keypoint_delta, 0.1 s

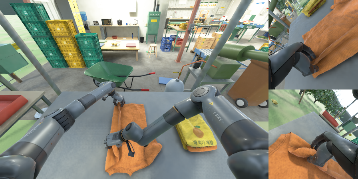R -128 636 179, -10 100 1, -100 -10 0, 36, tips 17 21 123, 26 73 125, 6 73 124, -15 72 122. L -138 641 505, -11 99 0, -99 -11 -4, 28, tips 17 -25 123, 26 -69 124, 6 -68 124, -14 -65 121. Base. Head 0 42. Camera 671, 0 67 74, 100 0 0

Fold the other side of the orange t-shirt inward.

R493500500520498499510505499t500499500i500501499m500501500r500501500 L496500500506502500516498501t500501500i500499500m500498500r499495501
